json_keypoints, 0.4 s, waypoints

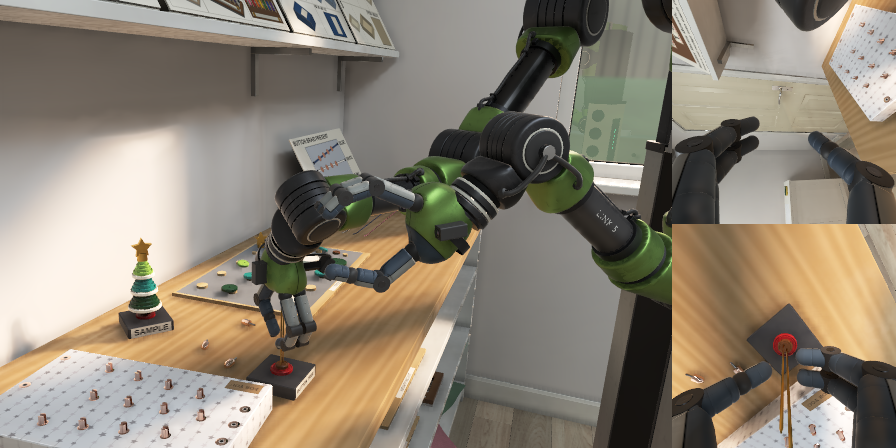R 582 138 869, 1 0 -100, -58 82 -1, 23, tips 0 -20 129, 12 20 130, -12 19 130. L 507 338 1092, 96 26 -13, -13 -3 -99, 53, tips 0 35 145, 12 -35 146, -12 -35 146. Base. Camera 512 907 1265, -1 -96 -26, -100 0 4
{"right": {"points": [580.8, 138.8, 988.9, 593.9, 121.1, 869.0, 569.4, 155.9, 868.8], "thumb": [0.0, -20.2, 129.4], "index": [11.5, 19.6, 130.1], "middle": [-11.5, 19.4, 130.4]}, "left": {"points": [391.7, 307.0, 1107.8, 502.0, 336.8, 1055.9, 511.2, 339.2, 1128.3], "thumb": [0.0, 35.4, 145.3], "index": [11.5, -34.7, 146.4], "middle": [-11.5, -34.7, 146.4]}, "base": [0.0, 0.0, 0.000]}

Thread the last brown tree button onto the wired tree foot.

{"right": {"points": [581.3, 135.0, 1080.5, 593.3, 117.3, 960.6, 569.1, 152.4, 960.5], "thumb": [0.0, -19.4, 129.4], "index": [11.5, 19.0, 130.1], "middle": [-11.5, 18.8, 130.3]}, "left": {"points": [391.6, 307.1, 1107.7, 501.8, 336.9, 1055.8, 511.1, 339.3, 1128.4], "thumb": [0.0, 35.8, 145.3], "index": [11.5, -34.3, 146.2], "middle": [-11.5, -34.3, 146.2]}, "base": [0.1, -0.1, 0.000]}
